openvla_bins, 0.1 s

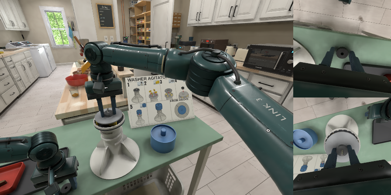R -142 54 457, 0 89 46, -91 18 -37, 31. L -284 319 435, 0 89 46, -94 15 -29, 44. Base. Camera 501, 0 -88 -47

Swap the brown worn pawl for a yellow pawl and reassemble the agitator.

128 128 128 128 128 128 102 128 128 128 128 127 130 9 128 128 128
